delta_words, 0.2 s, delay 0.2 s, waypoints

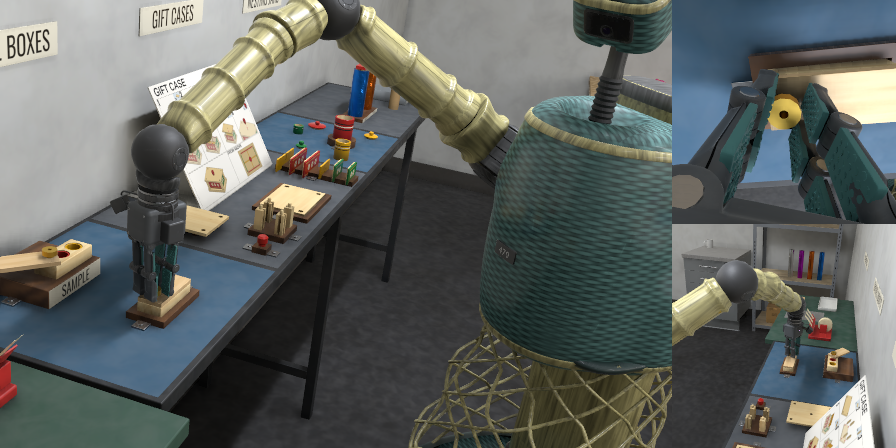R -221 622 1121, 0 100 0, 63 0 77, 21. Base. Camera 1485, 5 39 92, 99 -14 0

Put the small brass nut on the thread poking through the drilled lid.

R cw 35 open 10 B500500500
